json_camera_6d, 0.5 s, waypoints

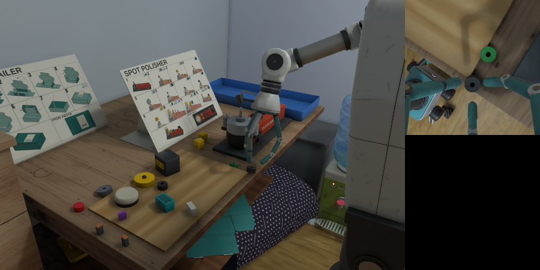R 156 72 1010, -20 96 18, 55 -5 83, 40, tips 0 -27 200, 23 13 200, -22 13 200. Base. Camera 1297, 0 -90 -44
{"arm": {"position": [0.156, 0.072, 1.010], "rotation": [-0.811, -0.263, 0.522, 0.551, -0.046, 0.833], "gripper": 0.040, "thumb": [0.000, -0.027, 0.200], "index": [0.023, 0.013, 0.200], "middle": [-0.022, 0.013, 0.200]}, "base": [0.000, 0.000, 0.000]}

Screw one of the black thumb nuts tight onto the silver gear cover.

{"arm": {"position": [0.151, 0.098, 1.015], "rotation": [-0.807, -0.267, 0.527, 0.557, -0.044, 0.830], "gripper": 0.040, "thumb": [0.000, -0.027, 0.200], "index": [0.023, 0.013, 0.200], "middle": [-0.022, 0.013, 0.200]}, "base": [0.000, 0.000, 0.000]}
